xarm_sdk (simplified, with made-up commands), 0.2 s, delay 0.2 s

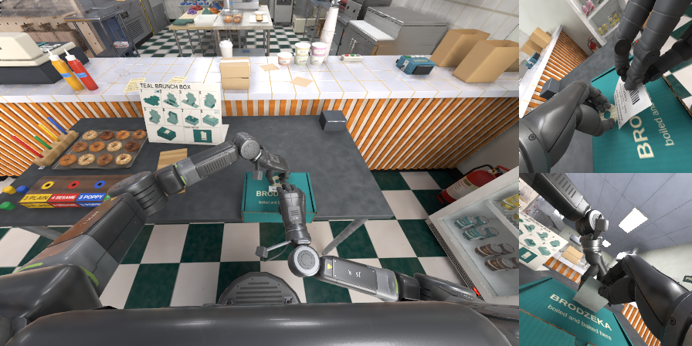R 382 -79 168, 85 8 -52, 52 3 85, 0, tips 15 39 125, 21 51 126, 4 50 126, -13 47 122, -28 49 110. L 468 -79 104, 1 -3 -100, -16 99 -3, 20, tips 15 -30 125, 21 -65 125, 4 -64 125, -12 -65 122, -27 -67 109. Base. Head -1 51. Camera 68 -2 657, 62 -1 -78, -2 -100 0
right.set_servo_cartesian([381.6, -78.9, 167.9, 121.3, -0.8, 95.0])
right.set_gripper_position(0)
right.move_thumb(14.7, 38.9, 124.5)
right.move_index(20.6, 51.3, 125.9)
right.move_middle(3.5, 49.7, 125.9)
right.move_ring(-12.5, 46.6, 121.6)
right.move_little(-27.5, 49.1, 109.6)
left.set_servo_cartesian([468.1, -79.2, 104.3, -178.1, 0.3, -170.9])
left.set_gripper_position(173)
left.move_thumb(15.3, -29.7, 124.6)
left.move_index(21.1, -64.5, 125.4)
left.move_middle(4.4, -64.0, 125.0)
left.move_ring(-12.1, -64.8, 121.9)
left.move_little(-27.3, -67.1, 109.3)
base.move(0.0, 0.0, 0.0)
head.move(-1.2, 51.2)

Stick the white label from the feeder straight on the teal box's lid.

right.set_servo_cartesian([386.2, -79.9, 180.4, 121.1, -0.8, 95.0])
right.move_thumb(15.0, 46.3, 122.2)
right.move_index(20.3, 46.9, 124.4)
right.move_middle(4.5, 45.7, 123.9)
right.move_ring(-12.5, 46.5, 121.6)
right.move_little(-27.6, 49.1, 109.6)
left.set_servo_cartesian([472.0, -72.9, 119.3, -178.0, 0.2, -170.9])
left.set_gripper_position(156)
left.move_thumb(15.8, -31.7, 124.3)
left.move_index(21.0, -63.8, 125.5)
left.move_middle(4.4, -64.1, 125.5)
left.move_little(-27.3, -66.9, 109.3)
base.move(0.0, 0.1, 0.0)
head.move(-1.1, 51.2)
